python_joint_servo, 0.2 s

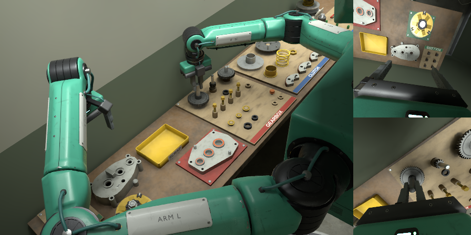R joints 78 32 -79 85 -101 94 -105, 661 -162 82, 0 0 -100, -39 -92 0, 17. L joints 95 55 -77 96 -86 106 -139, 598 347 262, 1 -1 -100, 0 100 -1, 110. Torso joints 612. Base. Camera -32 628 880, 54 -51 -67, -75 -66 -10
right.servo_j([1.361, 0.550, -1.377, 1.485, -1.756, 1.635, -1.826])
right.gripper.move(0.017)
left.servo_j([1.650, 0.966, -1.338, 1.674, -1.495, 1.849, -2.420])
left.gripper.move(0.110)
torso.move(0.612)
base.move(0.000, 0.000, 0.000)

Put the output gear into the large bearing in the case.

right.servo_j([1.398, 0.553, -1.358, 1.515, -1.727, 1.678, -1.800])
right.gripper.move(0.007)
left.servo_j([1.651, 0.969, -1.337, 1.679, -1.495, 1.849, -2.418])
